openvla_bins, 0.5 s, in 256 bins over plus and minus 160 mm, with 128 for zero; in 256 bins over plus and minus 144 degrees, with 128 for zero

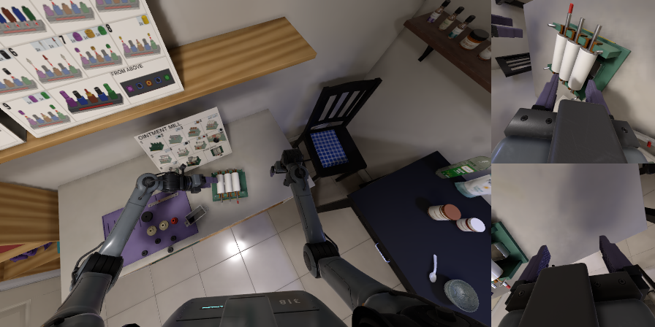R 189 51 863, 0 36 93, 100 -6 2, 94. L -170 97 821, 67 8 74, -69 44 57, 52. Base. Camera 940, 0 -36 -93

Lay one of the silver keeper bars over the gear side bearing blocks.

128 128 128 128 128 128 255 64 137 124 121 106 92 55 128 128 128
